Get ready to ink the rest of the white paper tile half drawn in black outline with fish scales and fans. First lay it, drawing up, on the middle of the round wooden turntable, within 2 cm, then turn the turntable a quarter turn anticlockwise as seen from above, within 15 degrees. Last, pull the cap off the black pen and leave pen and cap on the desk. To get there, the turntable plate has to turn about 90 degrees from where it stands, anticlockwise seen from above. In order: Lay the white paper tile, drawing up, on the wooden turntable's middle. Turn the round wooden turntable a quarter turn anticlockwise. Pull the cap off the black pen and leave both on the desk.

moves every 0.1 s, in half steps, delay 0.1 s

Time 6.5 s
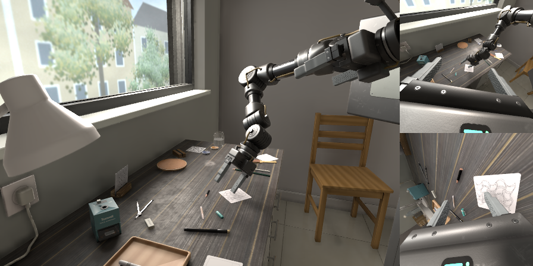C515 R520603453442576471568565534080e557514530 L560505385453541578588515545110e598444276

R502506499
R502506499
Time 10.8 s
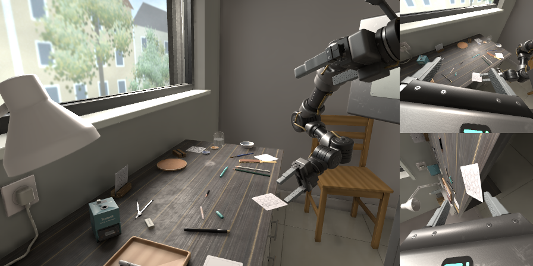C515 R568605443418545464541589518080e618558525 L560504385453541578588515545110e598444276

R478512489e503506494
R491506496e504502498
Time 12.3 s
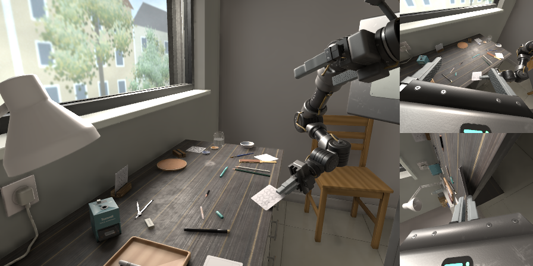C515 R565605442418544464540590518000e621559525 L560505385453541578588515545110e598444276

hold
hold
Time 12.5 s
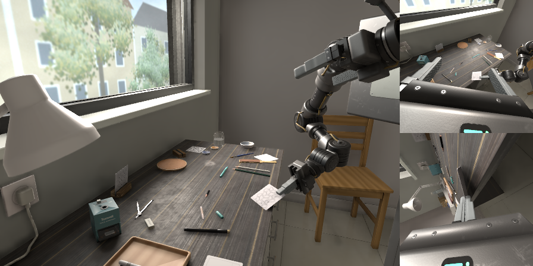C515 R565605442418544464540590518000e620559525 L560505385453541578588515545110e598444276

R497486499500502500500
R494466501500504500500
R480438506500510500500e525500500
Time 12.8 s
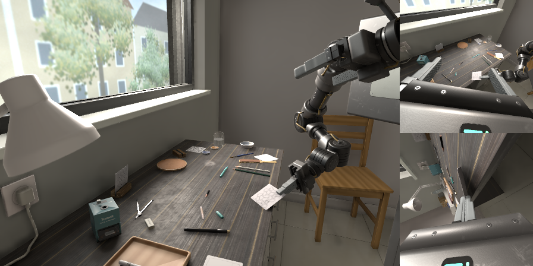C515 R565604442418544464540590518000e621559525 L560505385453541578588515545110e598444276

R462422518500514500500e538500498
R437430538500518500500e520496503
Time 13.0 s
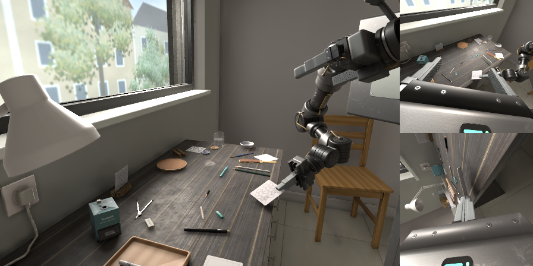C515 R564599442417544466541590517000e622559525 L560505385453541578588515545110e598444276

R417450558499520498500e493488513
R404474572499520498500e466478525
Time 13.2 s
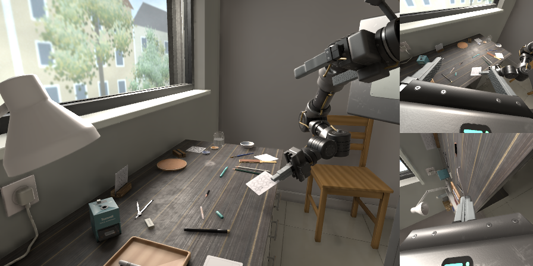C515 R559592445415544471542590514000e625559525 L560505385453541578588515545110e598444276

R401490578499520498500e445470532
R403500577501520497500e427462537
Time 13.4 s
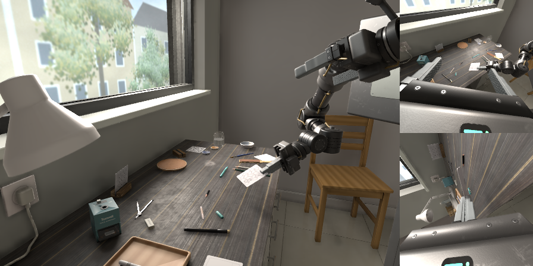C515 R549589452414545477544589511000e622557527 L560505385453541578588515545110e598444276

R404500579501520497500
R403500577501518497500
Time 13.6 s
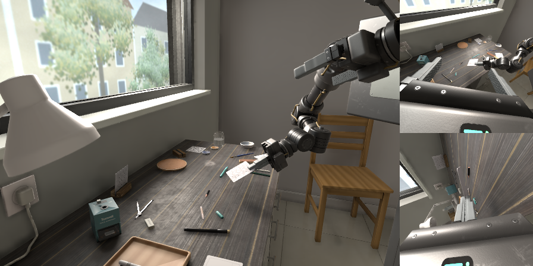C515 R540589459413546482545589508000e616553531 L560505385453541578588515545110e598444276

R404500579501518497500
R404500579501518497500
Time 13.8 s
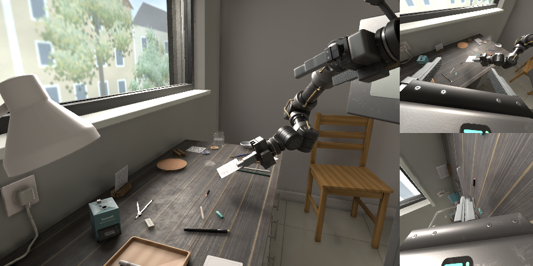C515 R531589467412546488546589505000e608548534 L560505385453541578588515545110e598444276

R404500579501520497500
R404500579501520497500
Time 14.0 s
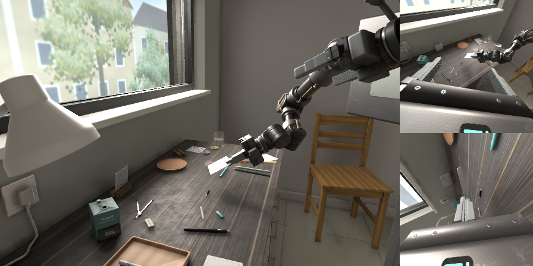C515 R521589474412547493547588503000e601542538 L560505385453541578588515545110e598444276

R406500578500518496500
R406500578500518496500
